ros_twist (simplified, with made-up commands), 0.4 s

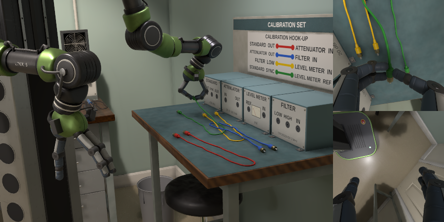R 216 -232 928, 22 -2 -97, 97 -9 23, 126, tips 0 -75 146, 12 74 147, -12 74 147. L 214 608 908, -2 5 -100, -94 -35 0, 6, tips 0 15 126, 12 -8 129, -12 -8 130. Base. Camera 707 -903 1257, -37 90 -24, 93 37 -5

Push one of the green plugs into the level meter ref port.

right_twist: {linear: {x: 0.000, y: 0.000, z: 0.000}, angular: {x: 0.00, y: 0.00, z: 0.00}}
right_gripper: {position: 0.126}
right_thumb: {thumb_x: 0.000, thumb_y: 0.000, thumb_z: 0.000}
right_index: {index_x: 0.000, index_y: 0.000, index_z: 0.000}
right_middle: {middle_x: 0.000, middle_y: 0.000, middle_z: 0.000}
left_twist: {linear: {x: 0.103, y: -0.092, z: 0.016}, angular: {x: -0.02, y: -0.01, z: -0.72}}
left_gripper: {position: 0.000}
left_thumb: {thumb_x: 0.000, thumb_y: 0.000, thumb_z: 0.000}
left_index: {index_x: 0.000, index_y: 0.000, index_z: 0.000}
left_middle: {middle_x: 0.000, middle_y: 0.000, middle_z: 0.000}
cmd_vel: {linear: {x: 0.000, y: 0.000}, angular: {z: 0.000}}
